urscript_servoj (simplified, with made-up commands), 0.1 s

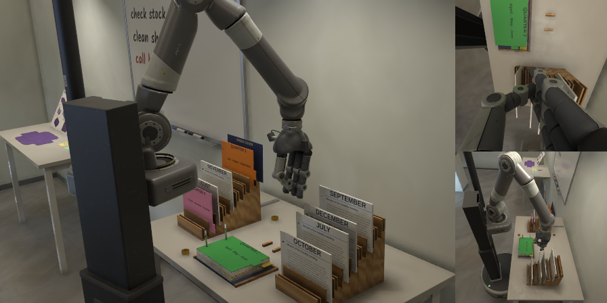R joints 39 17 -3 127 -14 45 -36, 355 -270 291, -6 1 -100, 96 -26 -6, 0, tips 0 -2 169, 30 5 188, 0 13 190, -30 7 188. Torso joints 921. Base. Camera -889 -1152 861, 71 64 -28, 66 -75 -6
servoj([0.6734, 0.3048, -0.0470, 2.2159, -0.2375, 0.7824, -0.6352])
rq_move(255)
set_thumb([0.000, -0.002, 0.169])
set_index([0.030, 0.005, 0.188])
set_middle([0.000, 0.013, 0.190])
set_ring([-0.030, 0.007, 0.188])
set_torso([0.921])
set_base([0.000, 0.000, 0.0000])

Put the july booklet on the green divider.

servoj([0.8388, 0.2812, -0.0043, 2.2861, -0.0444, 0.5706, -0.8205])
set_thumb([0.000, 0.003, 0.166])
set_middle([0.000, 0.006, 0.188])
set_ring([-0.029, 0.007, 0.188])
set_base([0.000, 0.000, 0.0004])
